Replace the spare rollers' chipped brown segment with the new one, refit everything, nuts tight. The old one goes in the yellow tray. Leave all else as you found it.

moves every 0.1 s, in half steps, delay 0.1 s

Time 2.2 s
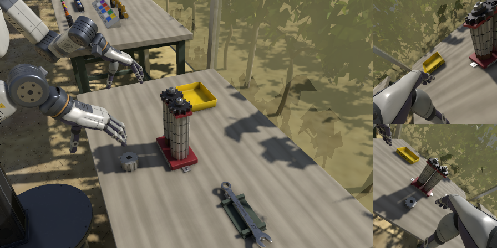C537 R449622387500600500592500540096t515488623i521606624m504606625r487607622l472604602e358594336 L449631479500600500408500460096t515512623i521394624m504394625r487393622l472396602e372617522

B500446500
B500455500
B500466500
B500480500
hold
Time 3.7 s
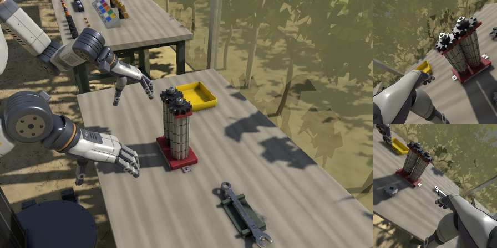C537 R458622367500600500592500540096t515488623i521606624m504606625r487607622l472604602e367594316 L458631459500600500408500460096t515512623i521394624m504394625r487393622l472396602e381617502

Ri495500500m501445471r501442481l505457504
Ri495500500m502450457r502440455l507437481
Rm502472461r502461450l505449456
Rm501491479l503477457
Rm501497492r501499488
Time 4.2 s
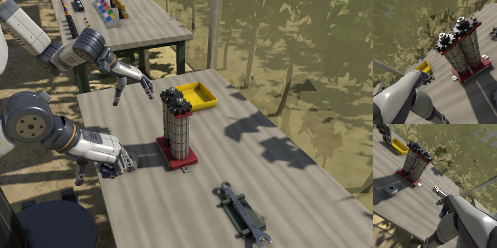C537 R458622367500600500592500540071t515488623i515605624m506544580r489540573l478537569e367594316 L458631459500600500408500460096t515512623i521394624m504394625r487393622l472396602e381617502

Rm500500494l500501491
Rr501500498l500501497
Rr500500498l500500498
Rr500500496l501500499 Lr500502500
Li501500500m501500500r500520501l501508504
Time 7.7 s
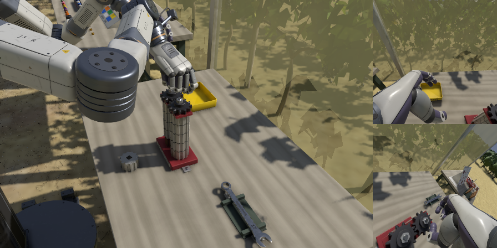C537 R496605427500600499579499439014t517527606i517568608m506544574r490540566l479539560e469560358 L477595493536582455422500438072t515497624i524410625m506410625r490460566l479461560e381609523

R502500500
R500500498502500500500
hold
R500506502500524502500e509474517
R500516502500562502500e520438548
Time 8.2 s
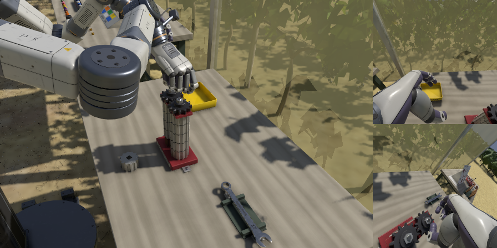C537 R496605427500600500576500435014t517527606i517568608m506544574r490540566l479539560e470559361 L478595492536582455422500438072t515497624i524410625m506410625r490460566l479461560e381609523

R502526502500578500500e521436562
R502532502500568500500e512470549
R500534500500542500500e505494533
R500530498t501501500i500499500e503500518
R500520498500504500500t501505500i501495500e501498508
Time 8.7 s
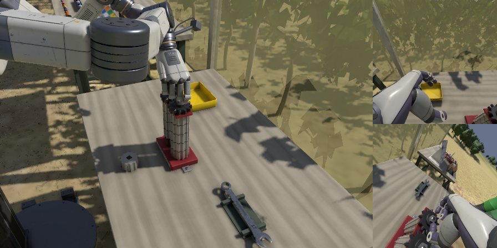C537 R497613427500600500539500408014t517527606i517568608m506544574r490540566l479539560e473551372 L478595493536582455422500438072t515497624i524410625m506410625r490460566l479461560e381609523

R500510500e500500502
Ri500495500
Ri500495500
Ri500495500
Rt500497500i500499500
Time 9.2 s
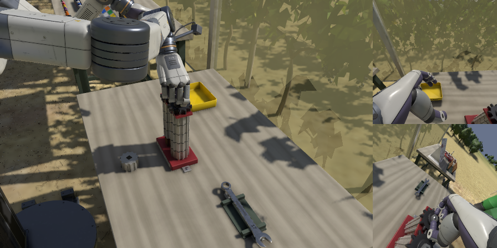C537 R497614427500600500538500408005t518532606i518561608m506544574r490540566l479539560e473551372 L478595493536582455422500438072t515497624i524410625m506410625r490460566l479461560e381609523

Rt500505497i501493496m500500498r500501498l500501499
Rt501513493i503487492m500500497r500500497l501500497
Rt502518491i504483489m500500497
Rm500500497r500500497l501500497
Rt501518490i503481488m500500497r500500497l501500497
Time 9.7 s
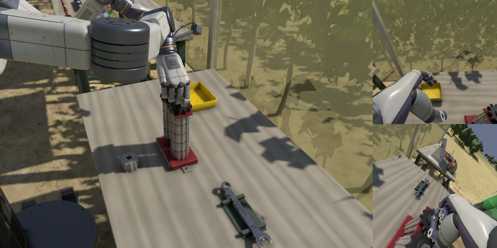C537 R497614427500600500538500408004t518533606i518560608m506544571r491540564l479539557e473551372 L478595493536582455422500438072t515497624i524410625m506410625r490460566l479461560e381609523

Rt502518490m500500497
Rt502518490m500500497r500500497l500500498
Rm500500497l500500498
hold
Rm500500497r499501498l500501498
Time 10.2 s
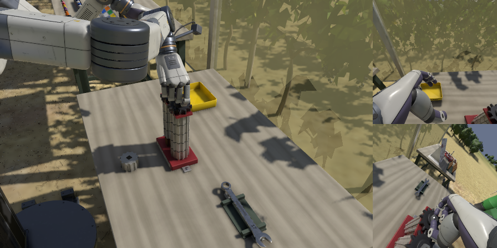C537 R496614427500600500538500408004t518533606i519560608m506544566r491540559l479539553e473551372 L478595493536582455422500438072t515497624i524410625m506410625r490460566l479461560e381609523

hold
R500500500500496500500
R500500500500480500500m500501498r500501498l500501499e501476492
R502500500500464500500e501452490 Le500498500
R502500500500456500500e501450484
R502500500500454500500
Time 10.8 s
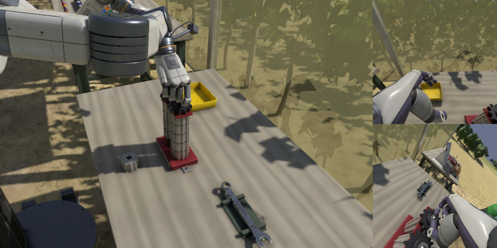C537 R496614427500600500553500415004t519533606i519560608m506545563r490541557l479541551e473544370 L477595492536582455422500438072t515497624i524410625m506410625r490460566l479461560e381609523

R502502500500454500500i504480487r500502499l500501500
R502502500500454500500e494484469
R502502500500456500500
R502502500498458500500
R502502500498474500500
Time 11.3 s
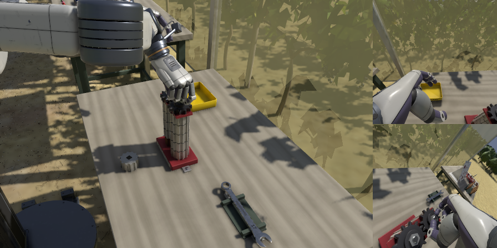C537 R497614427500600500581500441004t519533606i518560608m506545563r490543556l478542551e472540362 L477595492536582455422500438072t515497624i524410625m506410625r490460566l479461560e381609523

R502502500500490500500
hold
hold
R502502500500454500500
R504502500500408500500e476486426
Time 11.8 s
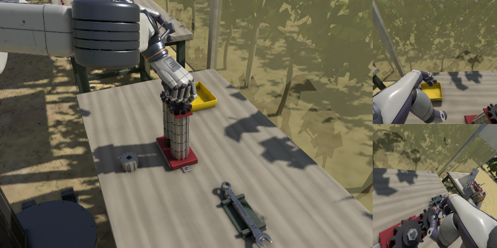C537 R497614427500600500586500450004t519533606i518560608m506545563r490543556l478542551e471540359 L477595493536582455422500438072t515497624i524410625m506410625r490460566l479461560e381609523

R504502500500380500500
R504502500500378500500e457488404
R504502500500382500500t500517490i504482487
R502502502500386500500e463480437
R502502502502404500500
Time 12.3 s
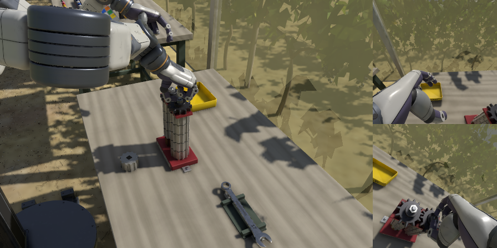C537 R497614427499600499594501535004t519533606i518560608m506545563r490543556l478542551e464537341 L477595492536582455422500438072t515497624i524410625m506410625r490460566l479461560e381609523

R502502502502424498500e485474481
R502502502502436498500
R502502502500440500500
R502502500500442500500e502506502
R502502502500442500500e500530494
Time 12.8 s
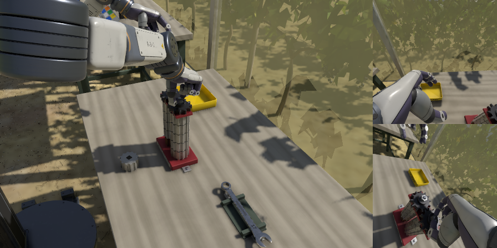C537 R498614428500600499551501586004t518533606i519560608m506545563r490543556l478542551e460532336 L477595492536582455422500438072t515497624i524410625m506410625r490460566l479461560e381609523

R502502500502442500500e501550492
R502502500502442500500
R502502502500434500500
R502502502500418500500
R502502502500406500500
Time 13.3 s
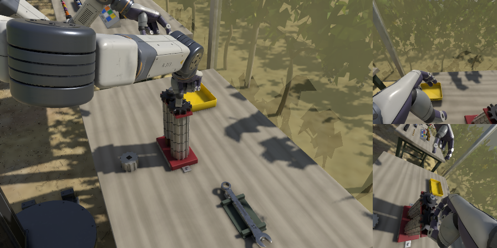C537 R498614428500600499503501600004t518533606i519560608m506545563r490543556l478542551e461540337 L477595493536582455422500438072t515497624i524410625m506410625r490460566l479461560e381609523

R502502502500392500500e538526575
R500502502500384500500
R500502502500378500500e542512608
R500502502500378502500
R500502502500378502500e527506613
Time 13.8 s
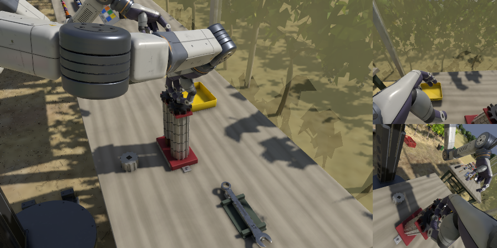C537 R497614428501600500417501555004t519533606i519560608m506545563r490543556l478542551e471547360 L477595492536582455422500438072t515497624i524410625m506410625r490460566l479461560e381609523

R500502500498384502500t500513493i502486491
R500502500498422500500t500505498i501495497
R500502500498464500500t500499500i499501500
Rt500496501i498503500
R502502500498504500500t500494501i499505500
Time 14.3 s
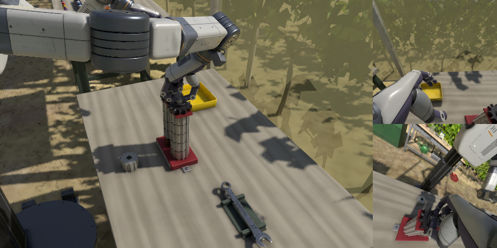C537 R497614428500600501400500492005t519532606i519561608m506545563r490543556l478542551e474547373 L478595493536582455422500438072t515497624i524410625m506410625r490460566l479461560e381609523

R502502500498546500500t499493500i499507499m500499505r500498504l501498502e496498470
R502500500498592500500t499498500i499505500m500498507l501497503
R502498496500620500500i499502500m500499509r500498507l500499504e478496394
R502498494500624500500m500500506l500499503
R502498496500624500500i500499500m500501504r500500504e465486391
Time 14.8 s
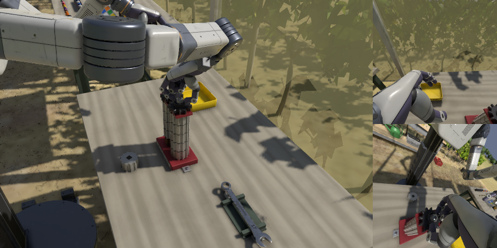C537 R497614429500600499409500541013t518527607i517568608m506543570r490541560l479539554e472547362 L478595493536582455422500438072t515497624i524410625m506410625r490460566l479461560e381609523

R502498498502622500500r500500502l500500502
R502498500502614498500r500500502l500500502
R500500498502606498500m500500501r500500502e463464431 Le502500500
R500498498502594500500l500500502
R500498498502578500500
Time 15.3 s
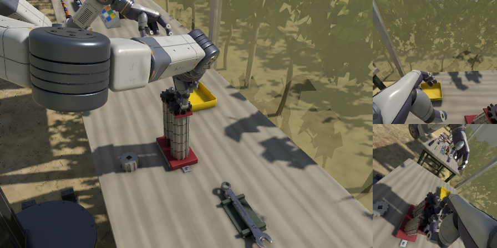C537 R498614428500600499493501600013t518527607i517567608m506544574r490540565l478539558e462540337 L478595492536582455422500438072t515497624i524410625m506410625r490460566l479461560e380609523

R498500498500566500500l501500502e487464485
R498500500500560500500
R498500500500562500500e493498489
R498500500500564500500
R500500496500566500500
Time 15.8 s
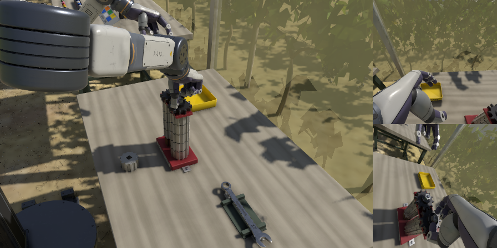C537 R498614428500600499542501591013t518527607i517567608m506544574r490541566l479539560e460535335 L478595493536582455422500438072t515497624i524410625m506410625r490460566l479461560e381609523

R502498498500568500500
R502500500500580500500
R502500500500594498500
R500500500500608498500
R498500500500616498500e544510584
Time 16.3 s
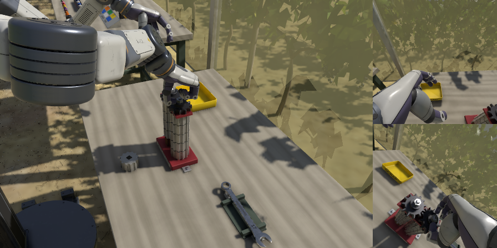C537 R497614427499600499589501546013t518527607i517567608m506544574r490541566l479539560e462540337 L478595493536582455422500438072t515497624i524410625m506410625r490460566l479461560e381609523

R498500502500622500500
R498500502498624500500
R498500502498624502500t500505500i501495500e534522605
R496502502498622502500e524522596
R496500502498598502500i501495500e516510576
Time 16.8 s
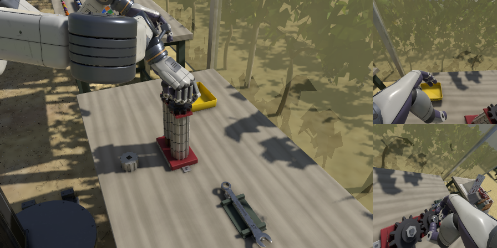C537 R497614427500600501586500449011t518528607i517566608m506544574r490541566l479539560e471544359 L478595493536582455422500438072t515497624i524410625m506410625r490460566l479461560e381609523

R496502500498554502500t499498499i500495500
Rt500497499i500495500
Rt500501498i500497498
Rt501509496i502491494m500500497r500500498l500500498
Rt502516493i503486491r500500497l500500497
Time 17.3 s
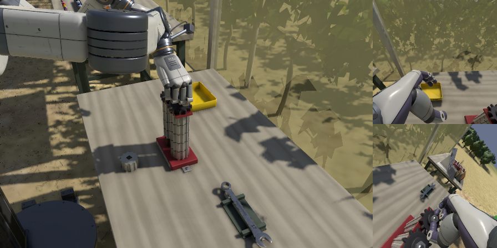C537 R497614427500600500556500417007t517529606i518560608m506544574r490541566l479539560e473546369 L478595492536582455422500438072t515497624i524410625m506410625r490460566l479461560e381609523

R500500502500494500500m500500497
R502500500500462500500t501514494i502486493m500500497r500500497l501500497
R502500500500424500500t501512495i502488494m500500497r500500497e490474451
R504500500500402500500t501510495i502489494m500500497l501501498
R502502500500398500500t501509495m500500497r499500497l500500498
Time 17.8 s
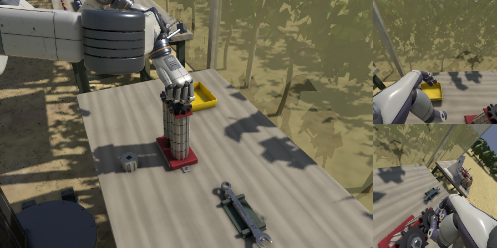C537 R497614427500600500574500433004t518532606i518560608m506544569r491540562l479539556e472544365 L477595493536582455422500438072t515497624i524410625m506410625r490460566l479461560e381609523

R504502500500398500500t501508496i501490495m500500497l500500498e473484416
R504502500500404500500t500506497i501493496r500500498
R502502500500436500500t500502499i501497499m500500501r500500501l501500500
R502502500500472500500t500499500i500501500m500500502l501500501
R502502500500492500500t500496500i500503500
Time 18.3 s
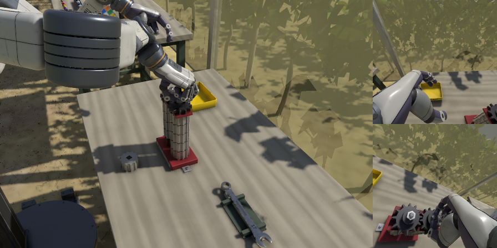C537 R497614427500600500600500507004t518532606i519560608m506544566r490540559l479539553e466540346 L477595492536582455422500438072t515497624i524410625m506410625r490460566l479461560e380609523

R502500500500504500500t499494500i499505500r500500501l500500501
R500500500500540500500t499494501i499507500m500500503r500500502l500500503
R498500500500580500500t499498500i499504499m500500505l500500503e529506570
R498502502500600500500m500500505r500500502l500500504 Le502504500
R498500504500604500500t500506500i500494500m500500504r500500504l500500503e527516588
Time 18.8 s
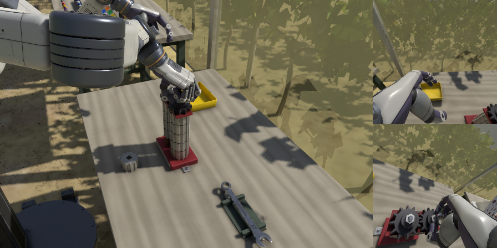C537 R497614427500600500597500475014t517526607i518567608m506544571r490540562l479539557e470541356 L478595492536582455422500438072t515497624i524410625m506410625r490460566l479461560e380609523

R496500502498604500500t500505500i500495500
R498498502498598500500i500495500
R498502500498564500500t500502500i500495500e508512545
Rt500497500i500495500
R498500500t500498499i500499499
